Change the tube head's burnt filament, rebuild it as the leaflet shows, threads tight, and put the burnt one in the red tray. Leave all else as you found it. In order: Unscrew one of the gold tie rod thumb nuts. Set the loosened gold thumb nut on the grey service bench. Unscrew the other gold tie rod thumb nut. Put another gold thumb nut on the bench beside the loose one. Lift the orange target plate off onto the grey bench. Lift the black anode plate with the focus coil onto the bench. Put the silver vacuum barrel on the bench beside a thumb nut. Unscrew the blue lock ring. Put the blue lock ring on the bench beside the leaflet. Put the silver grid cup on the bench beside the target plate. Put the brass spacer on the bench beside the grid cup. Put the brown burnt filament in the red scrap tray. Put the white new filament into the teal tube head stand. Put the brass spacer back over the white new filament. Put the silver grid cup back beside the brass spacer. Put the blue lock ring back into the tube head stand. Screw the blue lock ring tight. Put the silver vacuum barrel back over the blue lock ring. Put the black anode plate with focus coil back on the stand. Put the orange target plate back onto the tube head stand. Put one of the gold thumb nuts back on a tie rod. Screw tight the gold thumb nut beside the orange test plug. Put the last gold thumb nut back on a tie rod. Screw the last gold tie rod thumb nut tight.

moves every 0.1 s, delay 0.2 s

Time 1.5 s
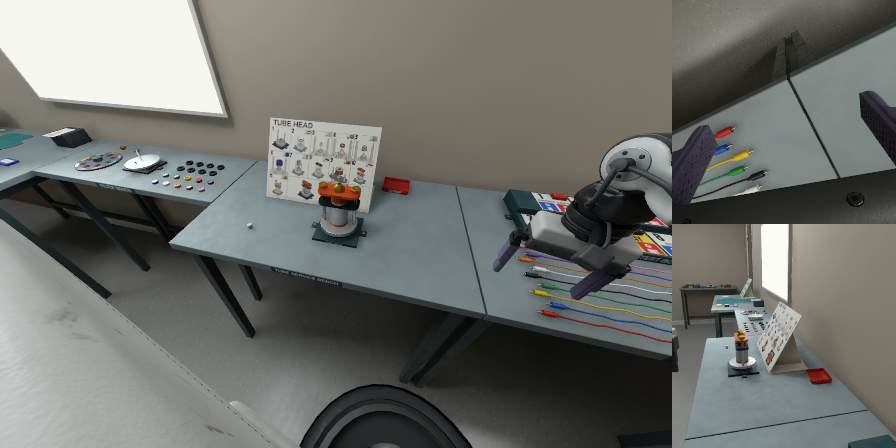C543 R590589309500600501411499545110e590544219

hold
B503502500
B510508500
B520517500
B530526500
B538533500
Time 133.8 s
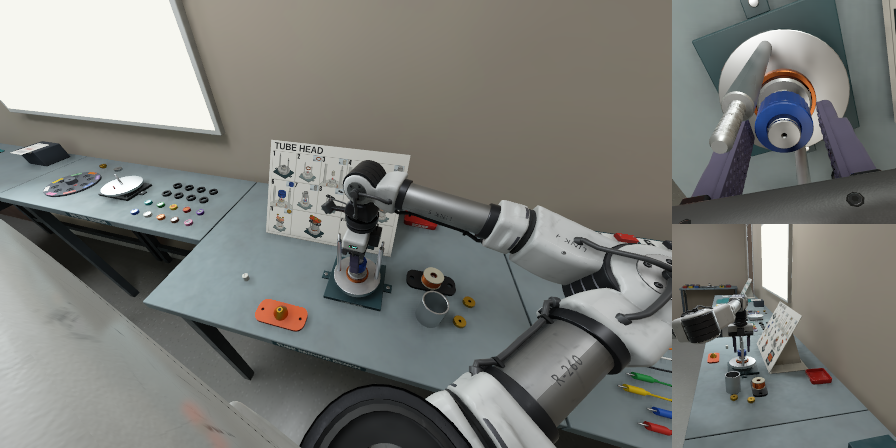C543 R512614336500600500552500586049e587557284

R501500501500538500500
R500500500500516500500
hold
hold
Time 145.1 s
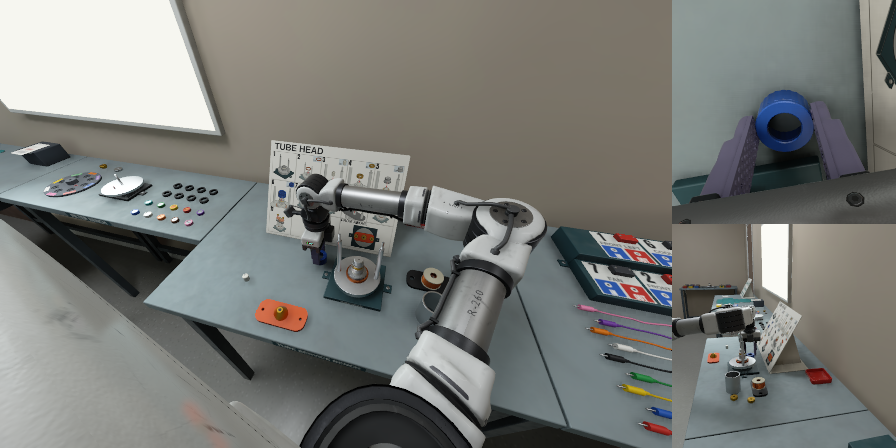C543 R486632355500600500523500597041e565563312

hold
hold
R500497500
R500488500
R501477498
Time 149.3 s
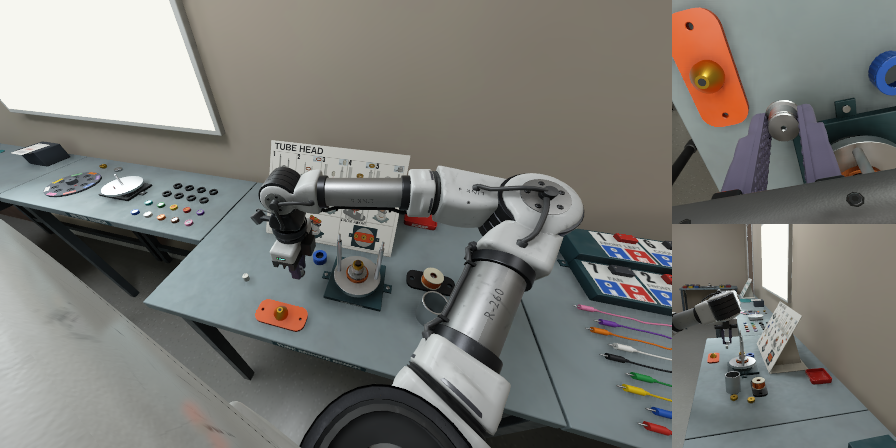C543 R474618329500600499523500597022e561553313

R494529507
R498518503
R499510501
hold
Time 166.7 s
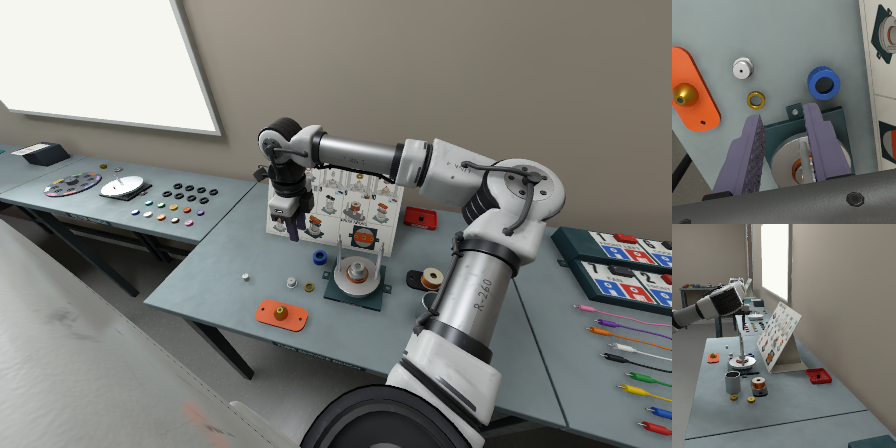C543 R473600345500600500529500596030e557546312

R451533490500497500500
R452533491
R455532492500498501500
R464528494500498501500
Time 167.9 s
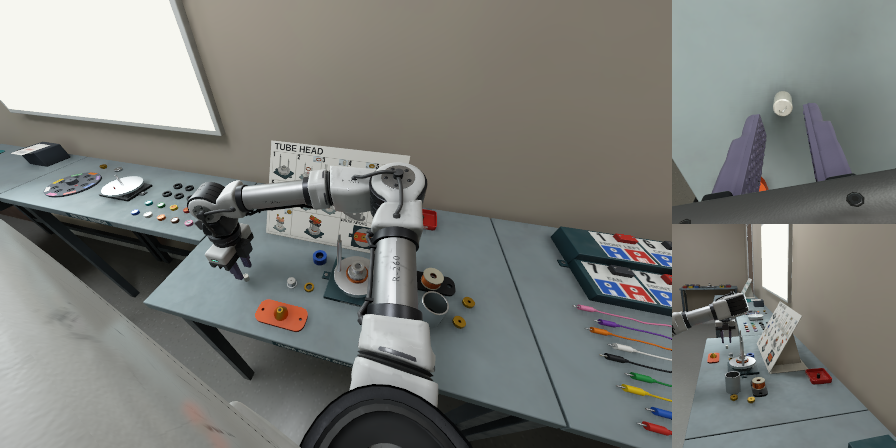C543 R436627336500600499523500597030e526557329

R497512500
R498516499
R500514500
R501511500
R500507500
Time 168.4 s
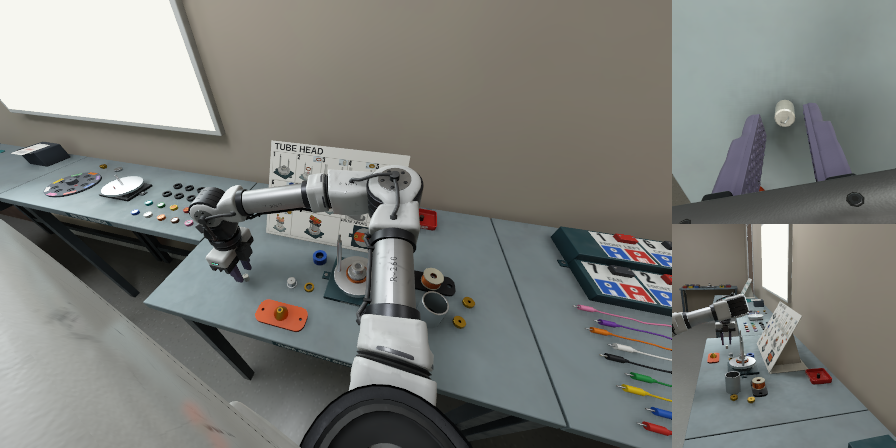C543 R436631336500600499523501597030e525559330

hold
hold
R500500500
hold
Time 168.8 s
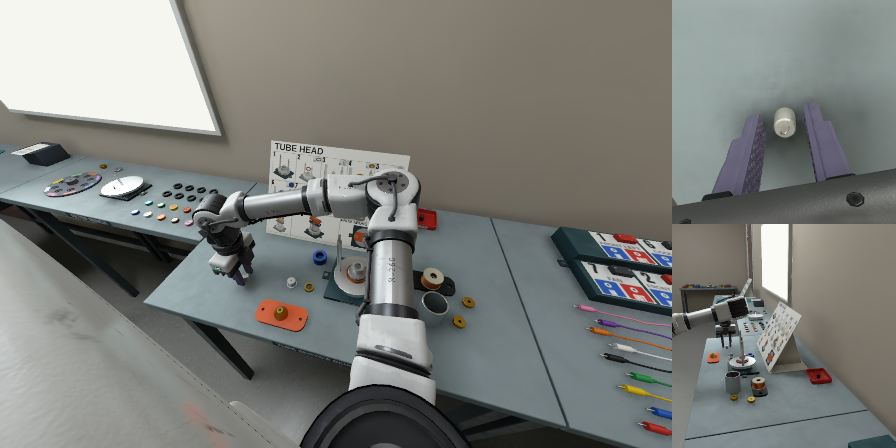C543 R436634336500600499523500597030e525560330

hold
R500500500500500500470
hold
hold
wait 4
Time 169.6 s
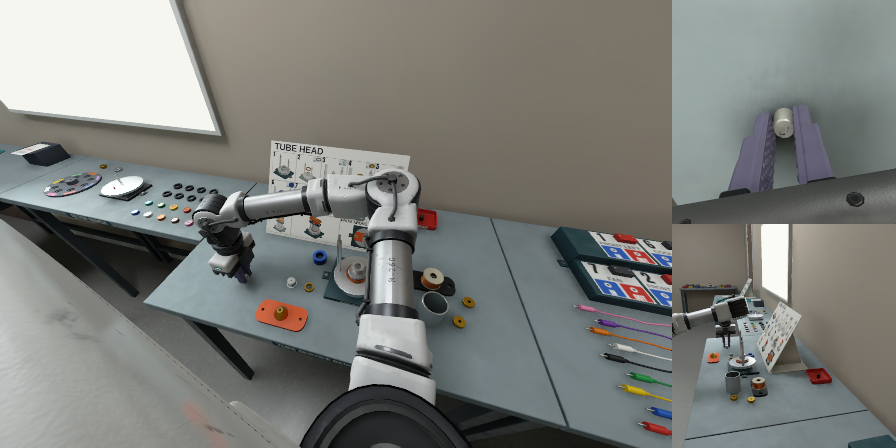C543 R436634336500600499523500597015e525560330

hold
R501495500
R504485499
R512473497
R522463494
R531458493
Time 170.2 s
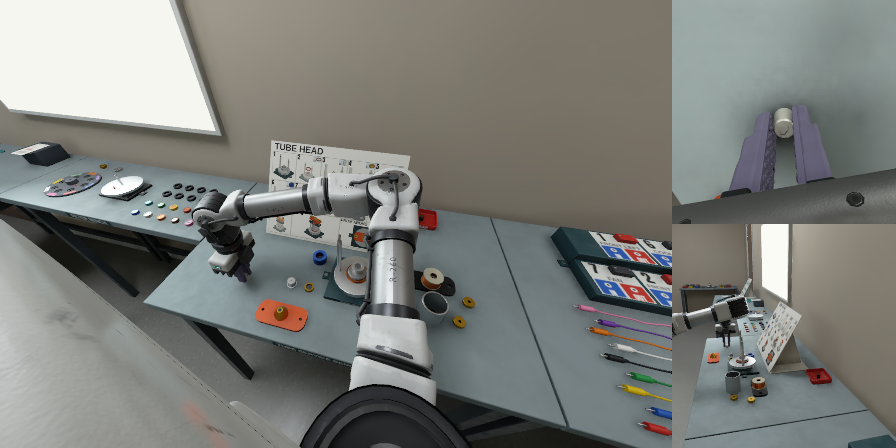C543 R437630336500600500523501597014e527557329

R537456492
R540457493e539483479
R542458493e540499482
R543460495e539504482
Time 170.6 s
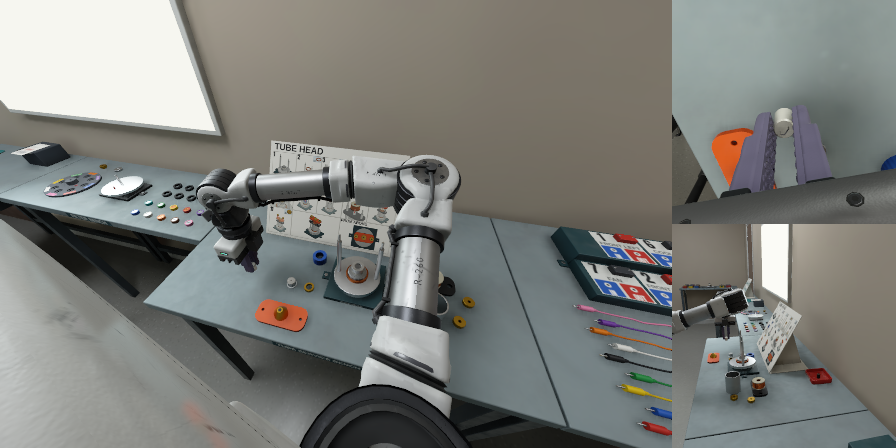C543 R449613333500600500523500597014e542549322

R545462496e539500478
R547464497e538494473
R550466498
R552471499e538492465
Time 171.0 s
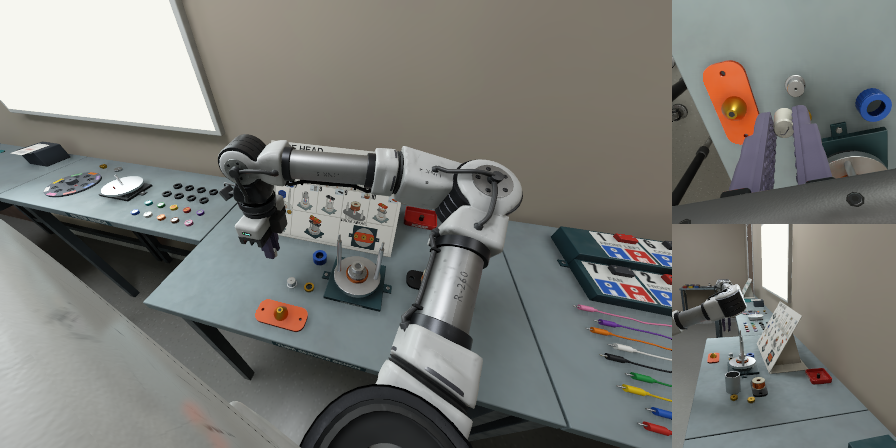C543 R467597332500600500523500597014e558549313

R554476501e538494462
R556484503
R557495505
R553512506
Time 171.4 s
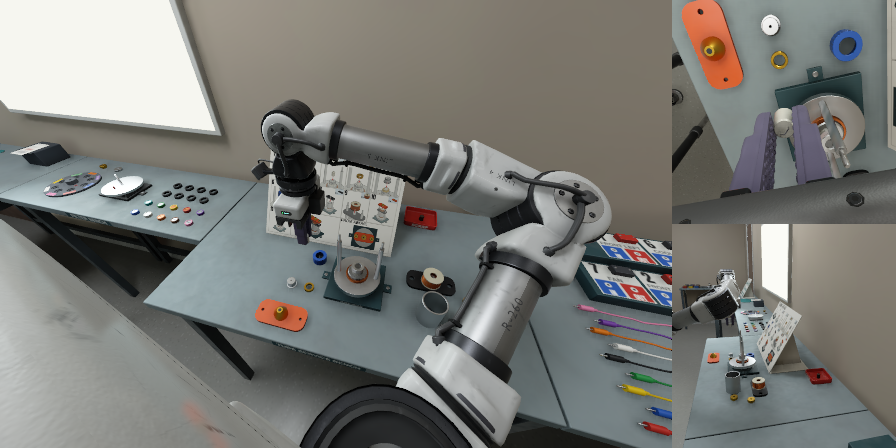C543 R485587332500600500523500597014e569547303

R546528506e527517470
R535541505
R523549504
R512548503501499500500
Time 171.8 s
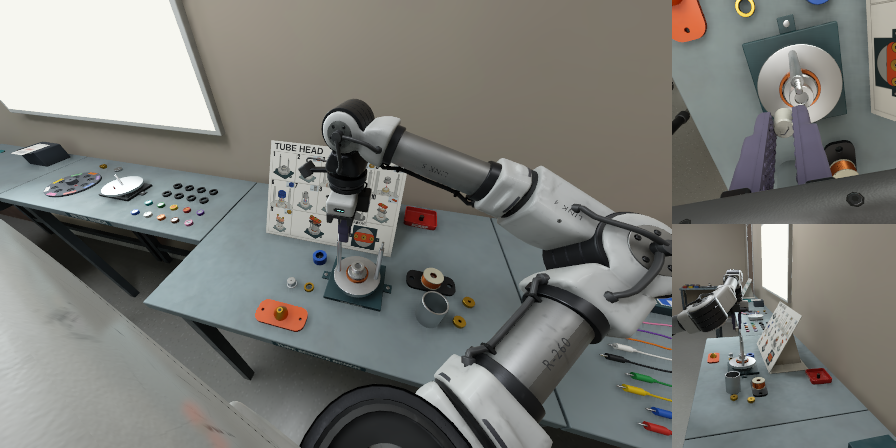C543 R508592335500600500523501597014e584554288

R505539502
R502526501
R501515500
R500508500
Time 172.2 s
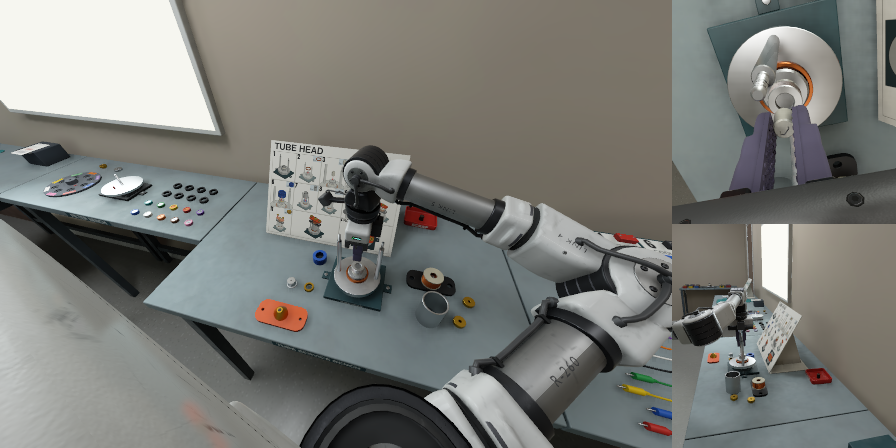C543 R512610336500600500522500597014e588563286

hold
hold
hold
R500500500
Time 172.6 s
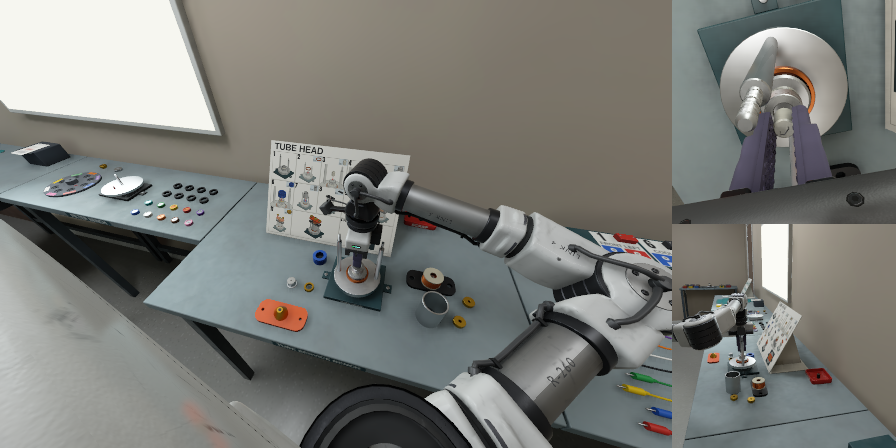C543 R513613336500600500522500597014e588564286

R500502500
R500504500
R500505500
R500505500
R500505500
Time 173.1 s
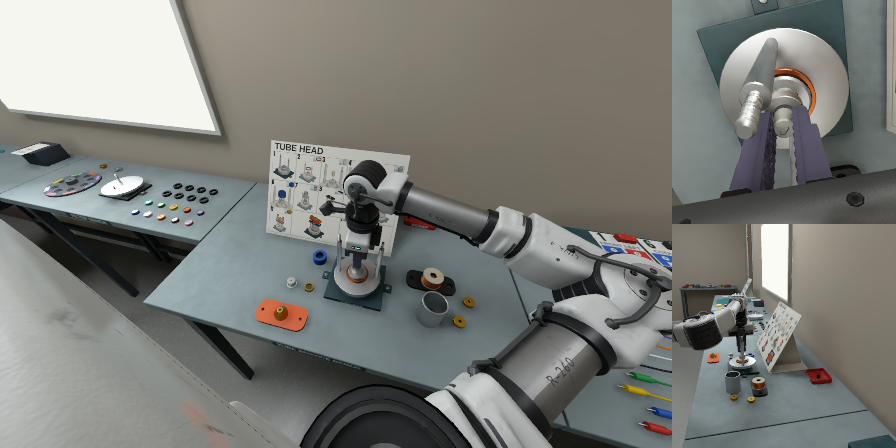C543 R513614336500600500522500597014e588564286

R500504500
R500503500
hold
hold
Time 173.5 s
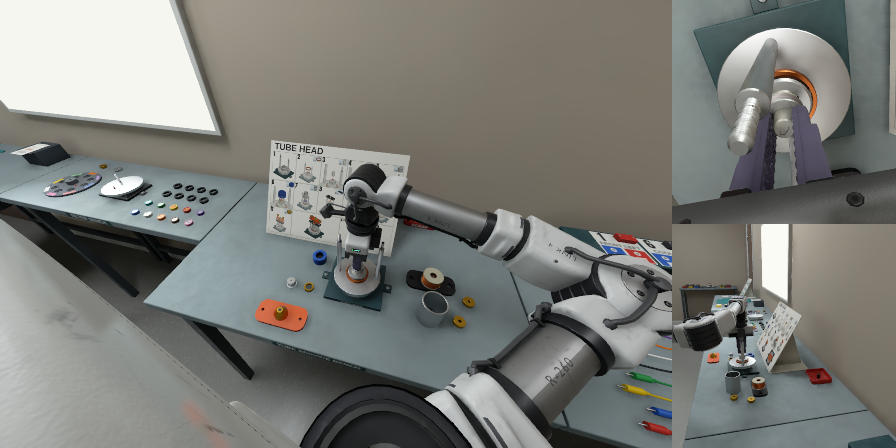C543 R513615336500600500523500597014e588565286

R500503500
R500506500
R500508500
R500509500
R499509500
hold
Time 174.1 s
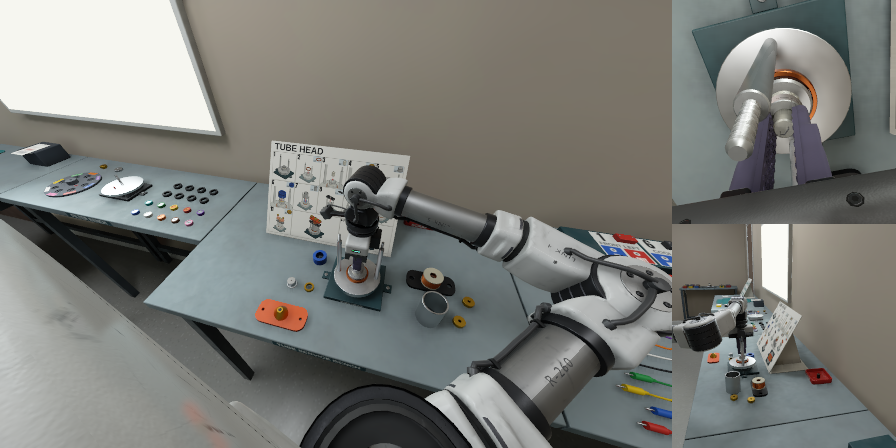C543 R513616336500600501523499597014e588565286

hold
R499506500
R499503500
R499501500
R499499500
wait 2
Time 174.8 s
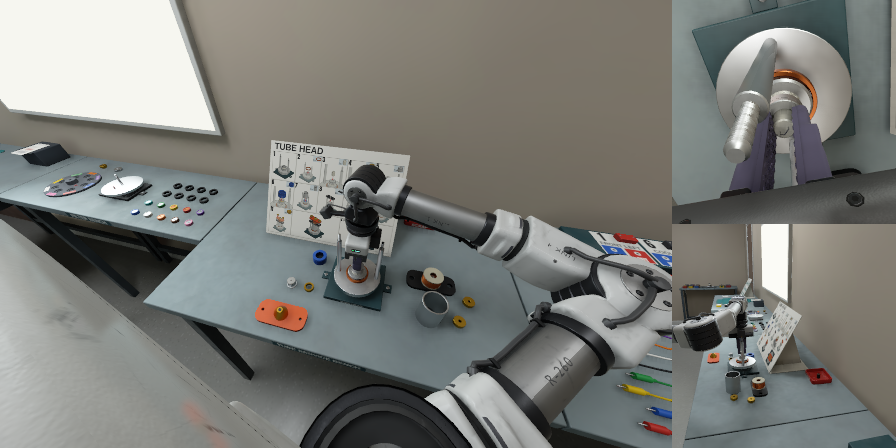C543 R513616336500600500523500597014e588565286

R499499500500500500523
hold
hold
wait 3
R500498500
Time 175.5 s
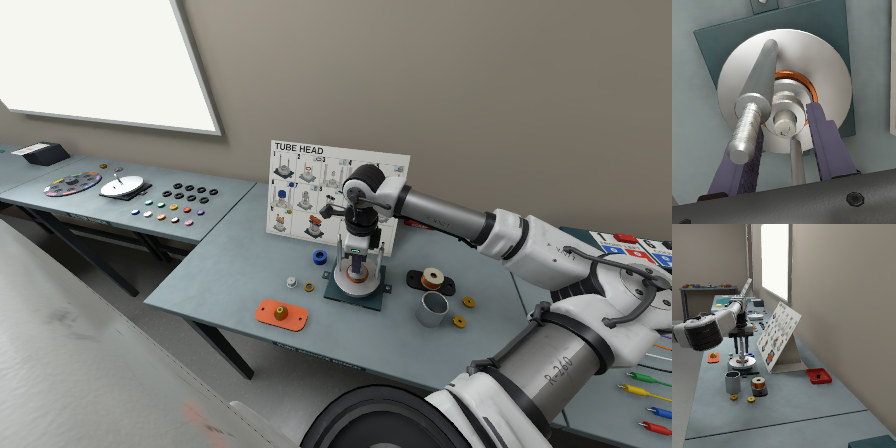C543 R512616336500600500523500597037e588565286

R500490500
R499481498
R494476490
R487477481
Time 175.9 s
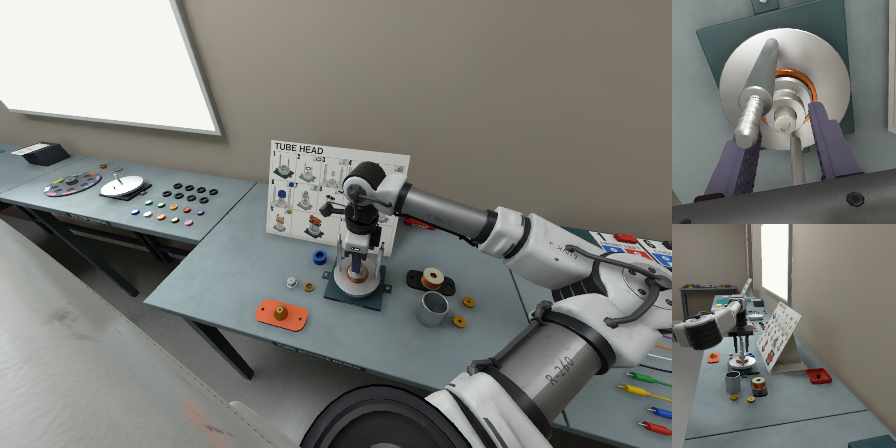C543 R512612336500600500523500597037e588563286

R476483474
R466492472
R459505479
R456515491
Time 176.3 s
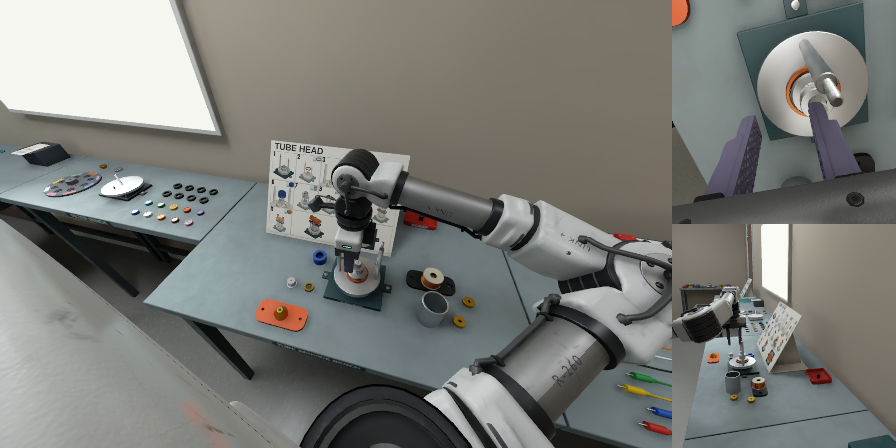C543 R504605327500600500523499597037e585557288

R457525504
R461532512
R469537516
R477538516e482519526
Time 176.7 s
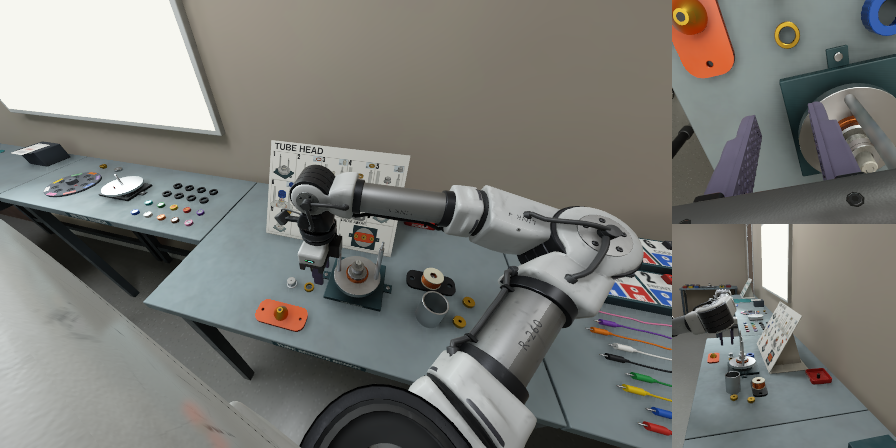C543 R487614326501600500523500597037e575556302

R487533512
R493525507
R497516503
R499509502
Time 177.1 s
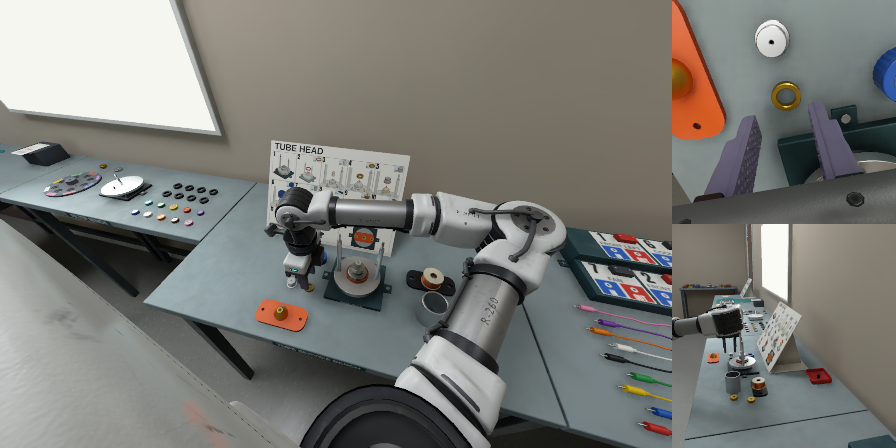C543 R481626330501600500523500597037e569562309

R500504501
hold
hold
hold
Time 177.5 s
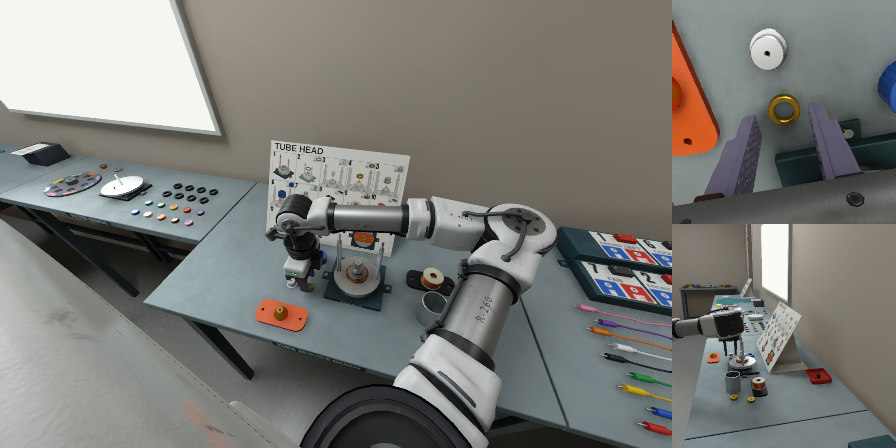C543 R480629331500600500523500597037e568564310

R500506500
R500512499
R500514499
R500512500
R501508500
R500505500
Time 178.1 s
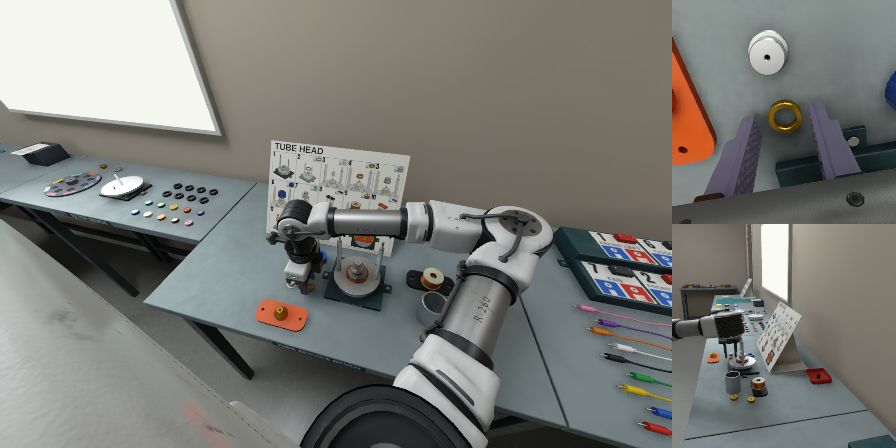C543 R480633331500600500523500597037e568566311

R500503500
hold
hold
hold
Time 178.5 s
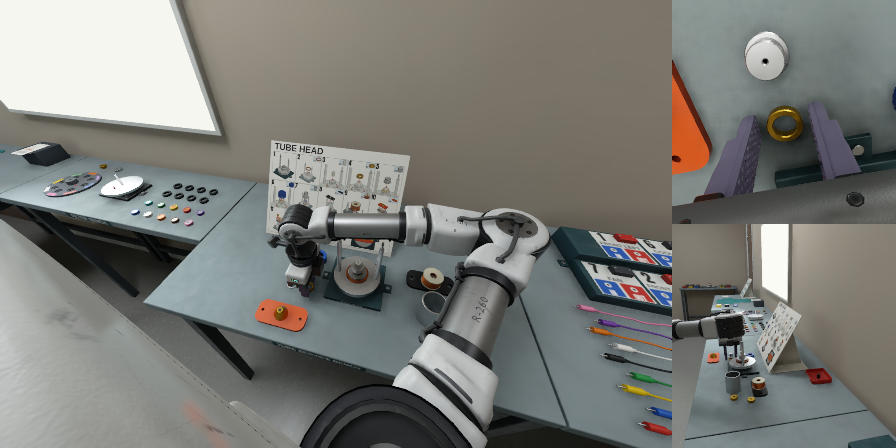C543 R480636331500600500523500597037e568567311

R500500500500500500483
hold
hold
hold
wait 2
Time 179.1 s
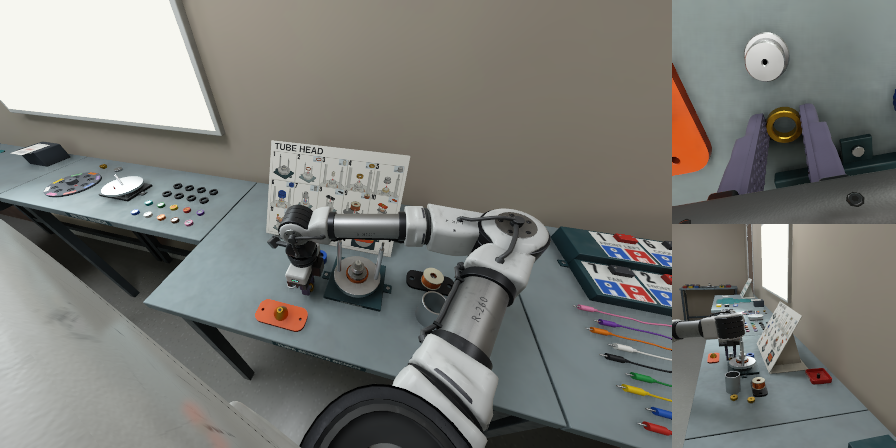C543 R480636331500600500523500597025e568567311

R501494500500500500494
R501484499
R504471496
R509461491
R517455486
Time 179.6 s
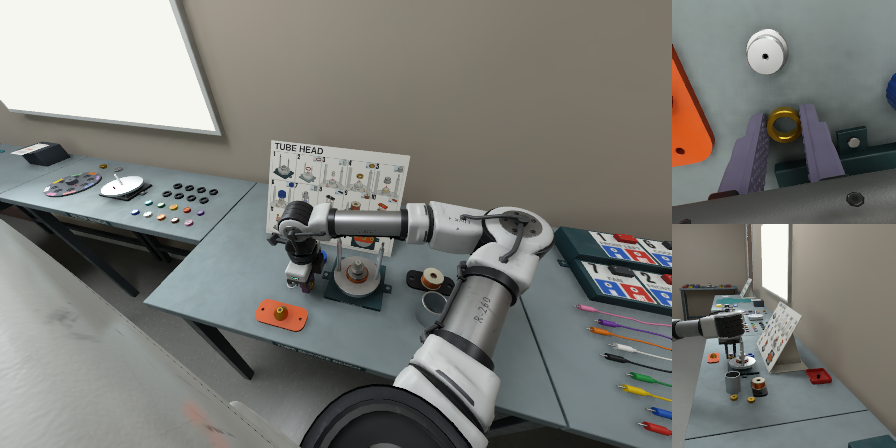C543 R481630330500600500523500597025e569564309

R524454484
R531457485
R537462489e527493463
R542470498e526501464
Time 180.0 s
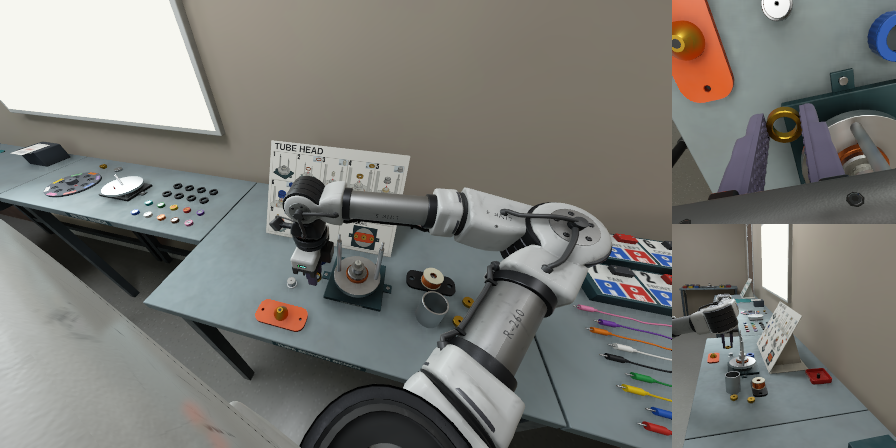C543 R490612325500600501523499597025e577556299

R543482510
R540496521
R534508529
R524516527
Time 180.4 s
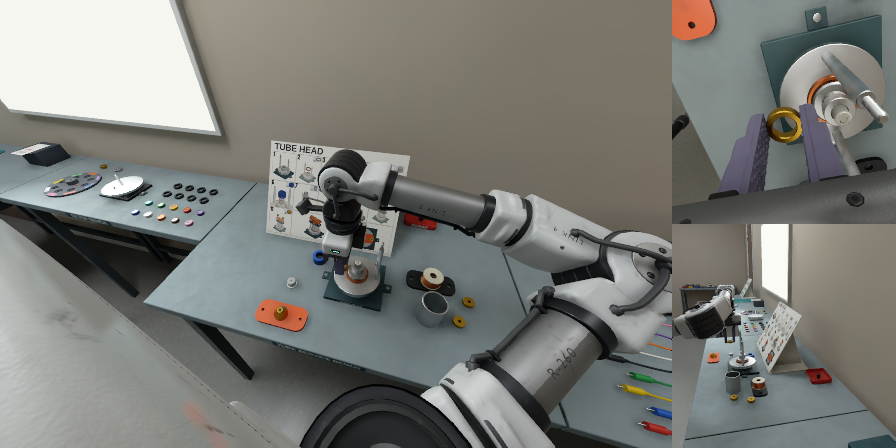C543 R504604327500600500523500597025e585557288

R513519519
R505517509
R501512503
R500507500
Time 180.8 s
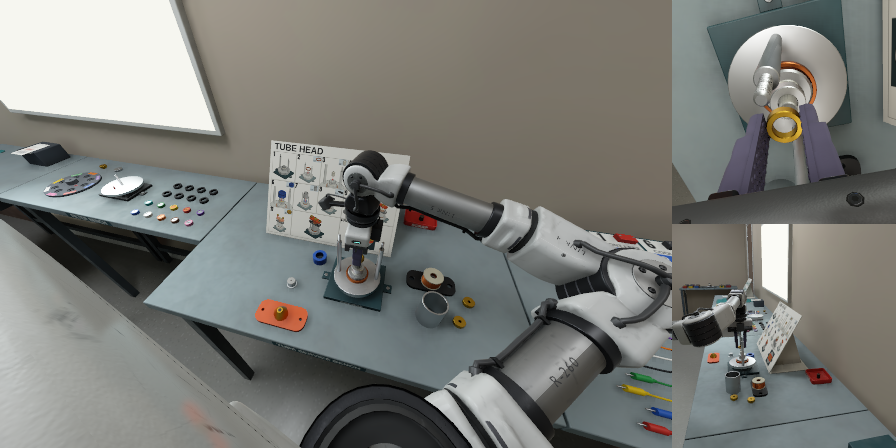C543 R512610336500600500523500597025e587562286

R500503500
hold
hold
hold
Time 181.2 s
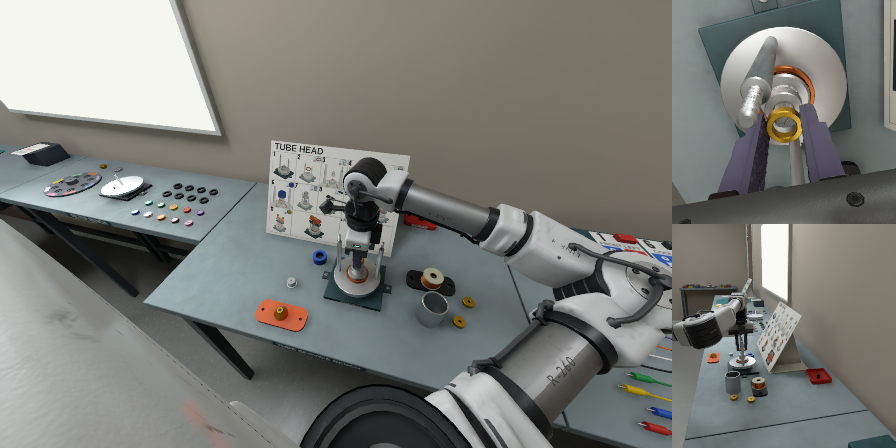C543 R513612336500600500523500597025e588563286

R499501500
R499504500
R500506500
R500506500
R500506500
R500506500
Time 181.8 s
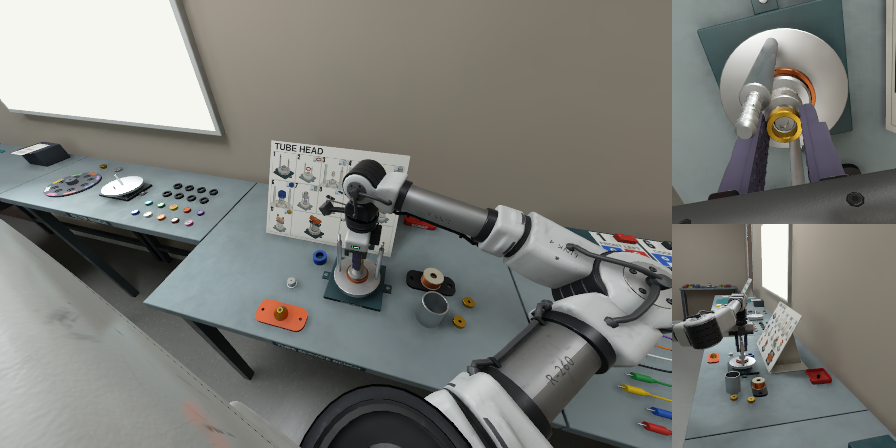C543 R513614336500600500523500597025e588564286

R500506500
R500505500
R500504500
hold
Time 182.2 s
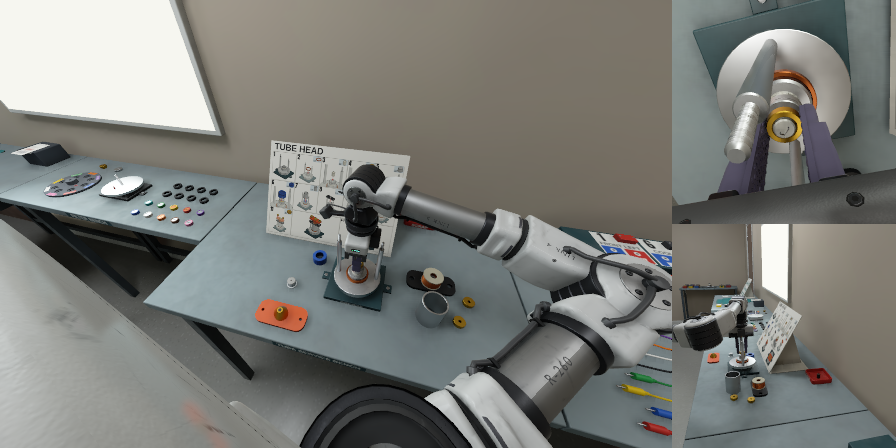C543 R513616336500600500523500597025e588565286

hold
R500501500500500500513
hold
hold
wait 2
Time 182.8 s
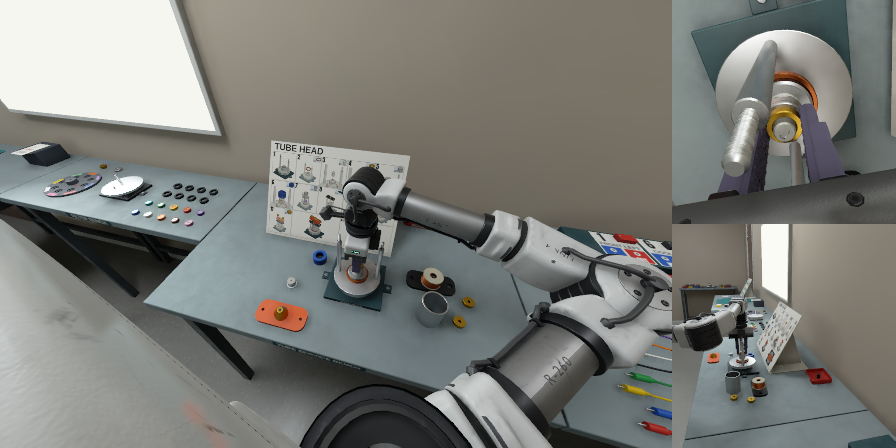C543 R512617336500600500523500597025e588565286

hold
R500495500
R500486500
R495480502
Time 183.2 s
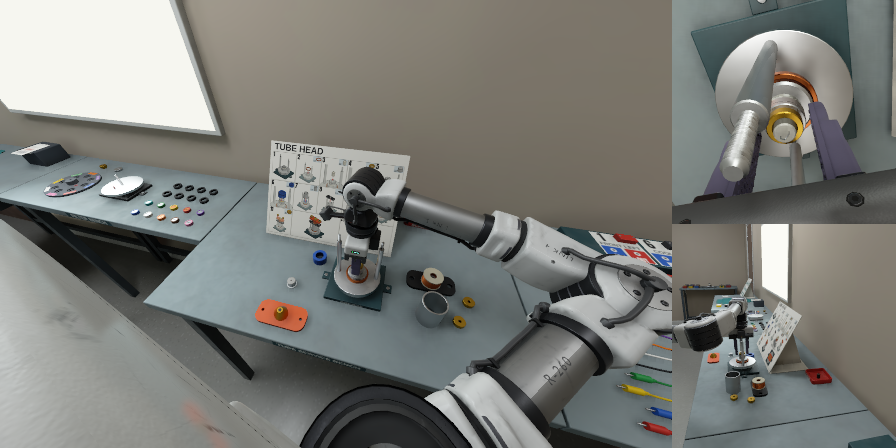C543 R512617336500600500523500597038e588565286

R487479505
R474485508
R461492509
R451501508
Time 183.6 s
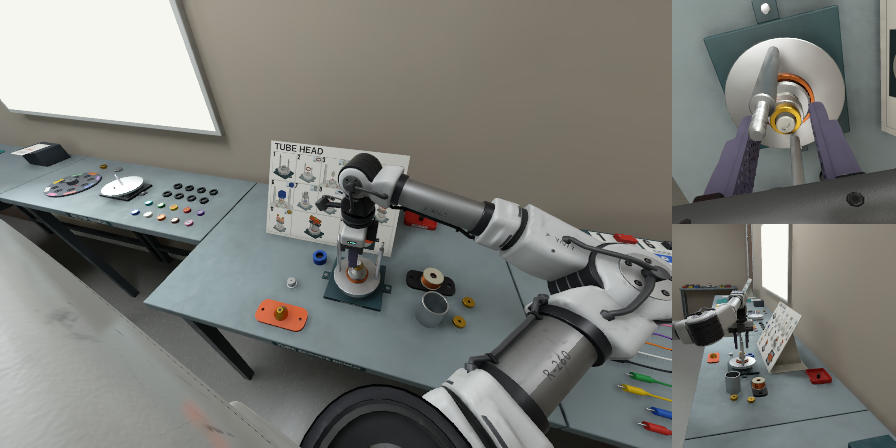C543 R509610337500600500523500597038e586562288

R448510504
R450518500
R453524495500500501500
R456528492
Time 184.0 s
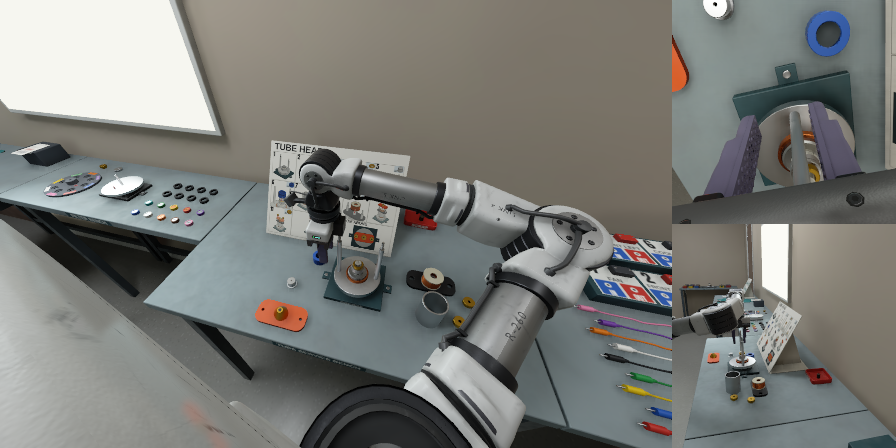C543 R490611339501600500523500597038e575558302

R461530490
R469527490
R479522492
R488515494
